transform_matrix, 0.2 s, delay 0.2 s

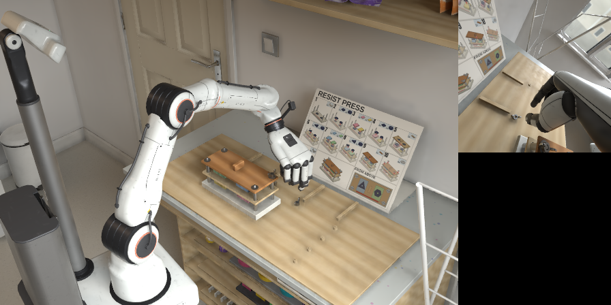R 645 17 112, -2 0 -100, 6 -100 0, 7, tips 22 46 177, 23 87 178, 8 62 106, -14 57 94, -31 56 85. Base. Camera -289 -1033 1185, 45 69 -56, 82 -58 -5
matrix: 0.998 0.064 -0.016 0.645 0.064 -0.998 0.000 0.017 -0.016 -0.001 -1.000 0.112; gripper: 0.007; thumb: 0.022 0.046 0.177; index: 0.023 0.087 0.178; middle: 0.008 0.062 0.106; ring: -0.014 0.057 0.094; little: -0.031 0.056 0.085
base: 0.000 0.000 0.000

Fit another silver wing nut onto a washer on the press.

matrix: 0.979 0.203 0.000 0.645 0.203 -0.979 -0.001 0.018 0.000 0.001 -1.000 0.066; middle: 0.008 0.062 0.105; ring: -0.014 0.057 0.093; little: -0.030 0.056 0.084
